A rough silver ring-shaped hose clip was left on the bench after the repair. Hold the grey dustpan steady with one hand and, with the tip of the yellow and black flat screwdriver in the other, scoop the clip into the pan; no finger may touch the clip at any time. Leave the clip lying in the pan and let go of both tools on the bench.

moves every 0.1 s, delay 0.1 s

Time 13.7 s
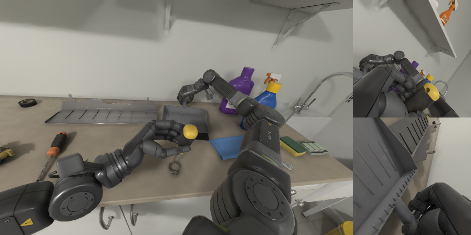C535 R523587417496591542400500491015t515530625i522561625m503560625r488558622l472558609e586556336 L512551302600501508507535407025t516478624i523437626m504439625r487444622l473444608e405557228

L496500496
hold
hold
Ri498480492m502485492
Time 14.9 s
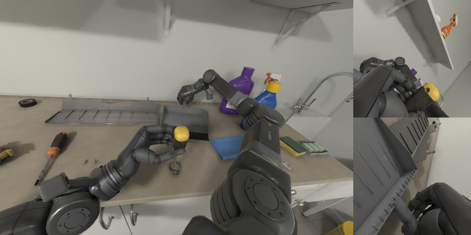C535 R523587417496591542400500491015t516530625i522562625m505560625r488559622l472558609e586556336 L509551300599490510513535407025t516478624i522437626m504439625r487444622l473444608e404563226

hold
R500497496501501500500 L501499499501500499500
R500497492501502500500 Lr501507497
R500498486501503500500 L502500499502499500500
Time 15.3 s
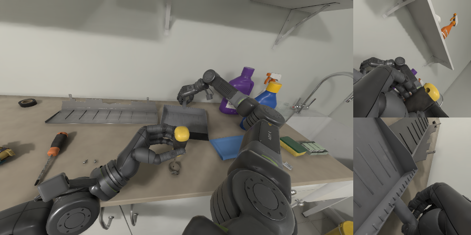C535 R523587417496591542400500491015t516530625i522561625m505560625r488559622l472558609e586556336 L509551300599490510513535407025t516478624i522437626m504439625r488443621l473444608e404563226

R499498480500503501500 L503501499
R499498475 L504502499503498500500
R498498473 L504502500503498500500
R498498472 L504502500503498500500
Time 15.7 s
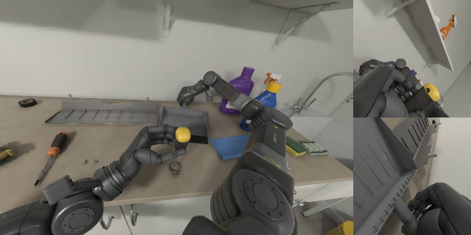C535 R523587411498591542400500494015t516530625i522561625m505560625r488559622l472558609e591556333 L510552301599490511515537408025t516478624i522437626m504439625r488443621l473444608e405564227

R498498472e514505488 L503502500503499500500
R498498473 L503502500503499500500
R498498475 L503501500
R498498480 L503501500502499500500
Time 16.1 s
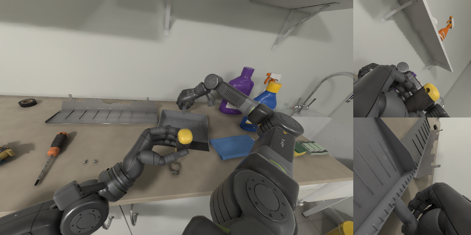C535 R522587402498591542400500495015t516530625i522562625m505560625r488559622l472558609e596558328 L511553301599489513516540410025t516478624i522437626m504439625r488443621l473444608e406566229

R499498486
hold
hold
hold
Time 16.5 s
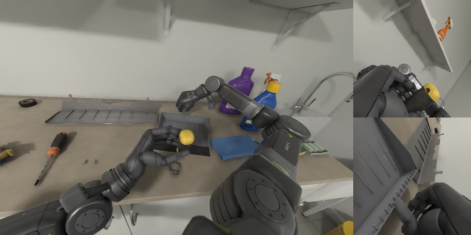C535 R522587395497591542400500494015t516530625i522562625m505560625r488559622l472558609e599558325 L512554302598489514517542411025t516478624i522437626m504439625r488443621l473444608e407567230

hold
hold
L499505498t500456481i497529487
L499511498
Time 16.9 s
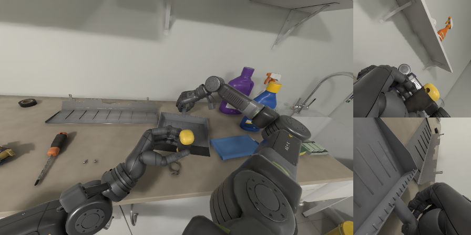C535 R522587395497591542400500494015t516530625i522562625m505560625r488559622l472558609e599558325 L512554302598489514517542411025t516478624i522437626m504439625r488443621l473444608e407567230

R500498498501500500500 L498515498
R500498498502500500500 L498513500
R500498498503500500500t504543478 L497508507
R500499498503500500500 L497503517e507498509
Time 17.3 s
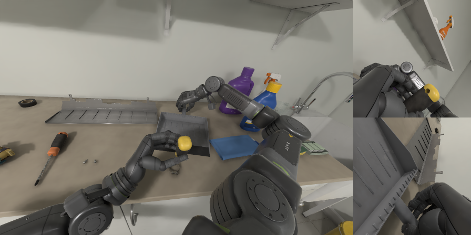C535 R522587395498590543400500494015t516530625i522562625m505560625r488559622l472558609e599558325 L512558302598489514517542411025t515478624i522437626m504439625r488443622l473444608e407570229

L495499535e513492517
L493497549e518492523
L491495557e523497526
R499498499 L491493557e525498526
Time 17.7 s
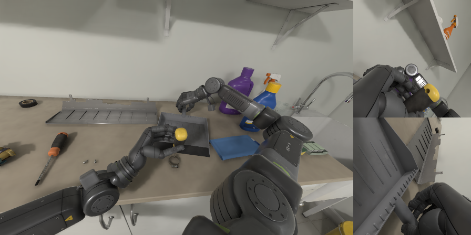C535 R522587396498589545400500494015t516530625i522562625m505560625r488558621l472558609e600558324 L510560314598489513517542411025t515478624i522437626m504439625r488443622l473444608e410569234

L491493552e526497525
L492495546e527496524
L493498540500499500500e526499521
L494499534e526501518
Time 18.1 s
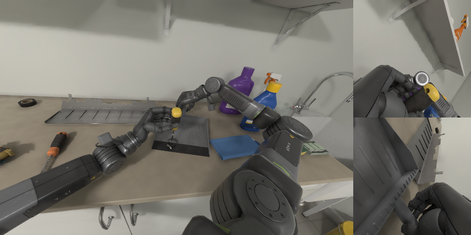C535 R522587395498589545400500494015t516530625i522562625m505560625r488558621l472558609e600558324 L507558332599489513516542411025t515478624i522437626m504439625r488443621l473444608e420567243

L496500526e522502515
L497498517e517501511
L499493503
L501485492
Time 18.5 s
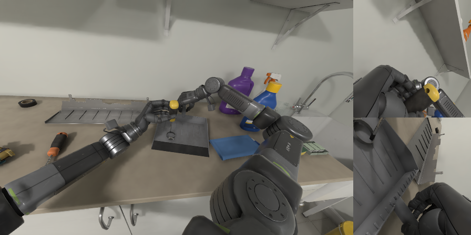C535 R522587395498589545400500494015t516530625i522562625m505560625r488558621l472558609e599558324 L505558345598489513517542411025t515478624i522437626m504439625r488443621l473444608e427567249

L501477488
L501473490
L501478494
hold
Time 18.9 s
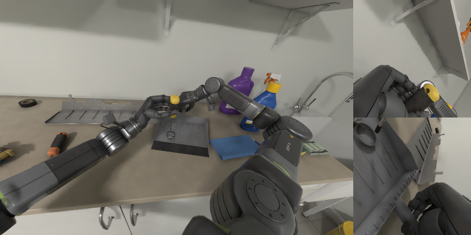C535 R522587395498589545400500494015t516530625i522562625m505560625r488558621l472558609e599558324 L505552343598489514517542411025t515478624i522437626m504439625r488443621l473444608e425565247

hold
hold
hold
L498498500500498503500
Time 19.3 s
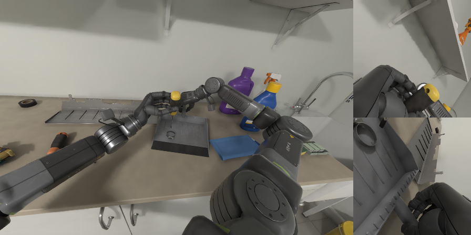C535 R522587395498589545400500494015t516530625i522562625m505560625r488558621l472558609e599558324 L505549342598489514517542411025t515478624i522437626m504439625r488443621l473444608e424564247

L495498503500494508500
L491498507499490515500
L488500508498487521500
L484503507497486526500
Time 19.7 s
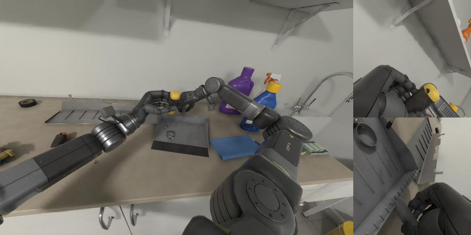C535 R522587395498589545400500494015t516530625i522562625m505560625r488558621l472558609e599558324 L503549344598498520519543412025t515478624i522437626m504439625r488443621l473444608e423562246

L483507503496487529500
L482512499495490532500
L482516494495493532500t502455480m502513494
L481520489494496533500
